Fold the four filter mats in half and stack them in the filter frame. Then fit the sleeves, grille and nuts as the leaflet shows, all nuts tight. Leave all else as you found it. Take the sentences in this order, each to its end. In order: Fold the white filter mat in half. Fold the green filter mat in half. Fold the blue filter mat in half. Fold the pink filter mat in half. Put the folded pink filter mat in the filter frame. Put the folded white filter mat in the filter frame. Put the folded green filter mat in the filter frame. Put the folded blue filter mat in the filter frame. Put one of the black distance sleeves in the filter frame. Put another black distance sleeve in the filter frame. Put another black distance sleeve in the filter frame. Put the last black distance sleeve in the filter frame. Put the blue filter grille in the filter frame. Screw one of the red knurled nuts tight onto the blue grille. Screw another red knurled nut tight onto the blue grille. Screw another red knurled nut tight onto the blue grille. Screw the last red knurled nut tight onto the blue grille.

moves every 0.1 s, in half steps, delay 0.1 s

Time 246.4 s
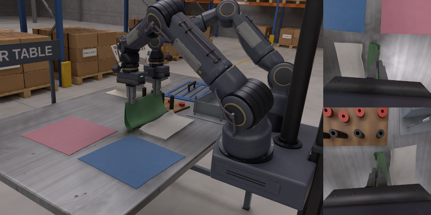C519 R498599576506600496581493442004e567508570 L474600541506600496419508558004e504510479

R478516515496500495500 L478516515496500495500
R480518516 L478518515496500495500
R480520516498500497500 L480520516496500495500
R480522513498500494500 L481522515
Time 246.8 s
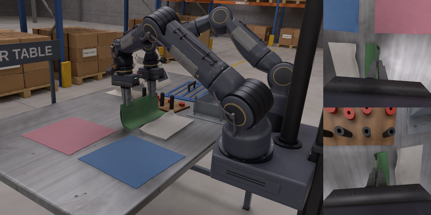C519 R494603579509599493581489443004e562515571 L469603545509599493419512558004e501517484

R480524513 L481524515498500497500
R481524512498500497500 L481524512498500497500
R483522514498500497500 L481522512498500497500
R484522512498500497500 L483522511498500497500
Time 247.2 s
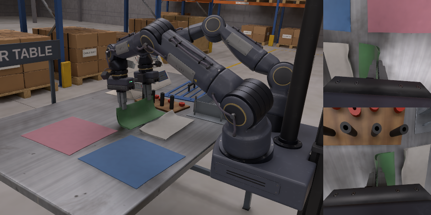C519 R489608582512599491581485443004e556524572 L465608548512599491420515558004e499526489

R484522512498500497500 L485522510498500497500
R486522511 L486522511498500497500
R486520508499500498500 L486520511
R488518507499500498500 L487520510499500498500
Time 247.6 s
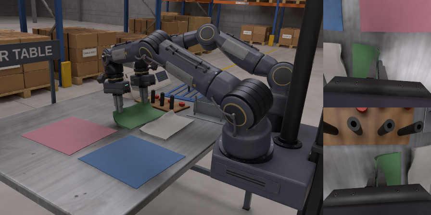C519 R485613585514599490580483443004e551533572 L461613551514598490420518557004e498535494

R488516507498500497500 L489516506499500498500
R491516507 L489516506498500497500
R492516506 L491514505
R494514505500500497500 L494514505499500498500
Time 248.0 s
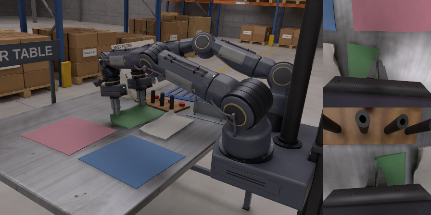C519 R482617587515598488580481443004e547541571 L458617553516598488420520557004e498545499

R495512504 L497510502
R498506501499500498500 L500508500499500498500
hold
hold
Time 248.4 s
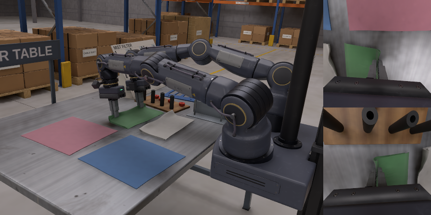C519 R481619588517598488580480443004e545548569 L456619554517598488420521557004e499554502

hold
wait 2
R505500496500500500516 L505498493500500500516
R508500497500500500528 L507498492502500499528
R506500498501500502500 L505498493503500500500
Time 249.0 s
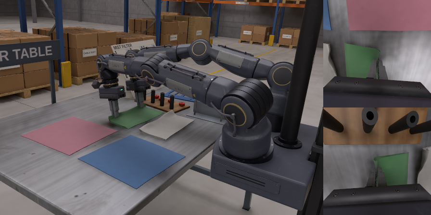C519 R481619588517598488580480443004e545548569 L457619554517598488421521557004e500554503

R501498502502500503526 L502498496502500503535
R497496502504500505500 L497496500505500506500
R494494505505500506500 L494494502506498508516
R492494506507500509500 L491494505507498509500
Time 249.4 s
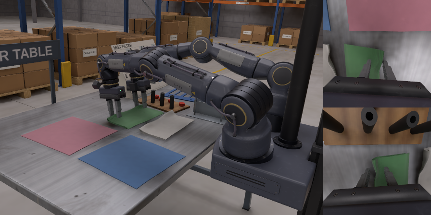C519 R481619588515598489580482443039e546546570 L456619554515598490420518558039e498549500

R489496509509500511503 L489496509506500511500
R486494508507500512500 L487494510506500511500
R486494508506500511500 L487492510509500511503
R487490510509500511500 L486490508509500511500
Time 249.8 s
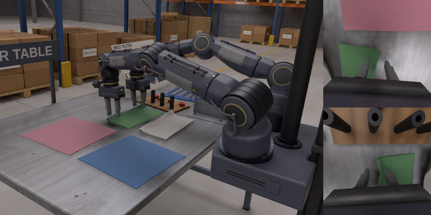C519 R478619590508600495581491442042e547542570 L454618555508600494419510558041e498545499

R487488510509500511503 L486490508509500511500
R492484506506500508500 L492484506506500508500
R498480501502500503503 L498478501504500505505
R503466498 L503468498
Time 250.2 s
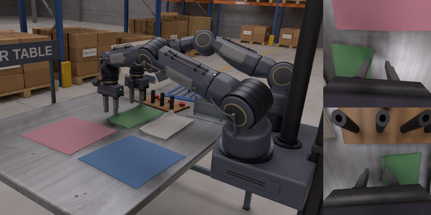C519 R475617592501600500581499442045e548538571 L451617557501600500418501558044e498541497

R508458494501500502503 L509460493
R514456489 L515454490
R520456487 L520456487500500500503
R526458482 L526458482
